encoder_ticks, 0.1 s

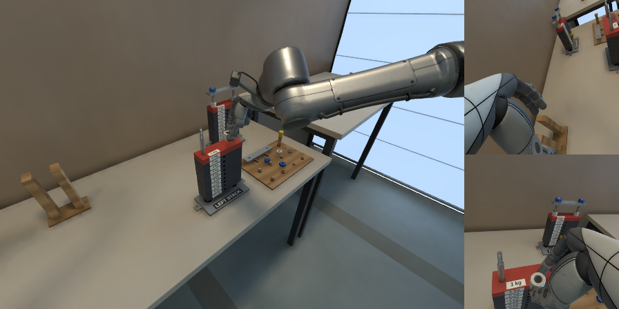R joints 105 70 -95 128 64 -51 107, 622 -101 291, 3 40 -92, 100 -7 0, 9, tips 16 33 134, 17 67 135, 7 48 68, -12 46 60. L joints 99 106 -75 119 110 -65 12, 536 418 372, -1 0 -100, -91 42 1, 62, tips 12 -12 134, 26 -90 135, 7 -90 135, -11 -43 71. Torso joints 616. Base. Head -11 36. Camera 140 -15 571, 79 -15 -59, -19 -98 0
3244,2849,969,3509,2777,1463,3262,9,16,33,134,17,67,135,7,48,68,-12,46,60,3172,3253,1194,3400,3295,1312,2189,62,12,-12,134,26,-90,135,7,-90,135,-11,-43,71,616,0,0,2048,1924,2456

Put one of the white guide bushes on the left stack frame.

3295,2769,996,3472,2815,1370,3355,0,17,49,130,20,51,130,7,48,68,-12,46,60,3172,3253,1194,3400,3295,1313,2188,61,12,-12,134,26,-90,135,7,-91,135,-11,-43,71,617,0,0,2048,1924,2456
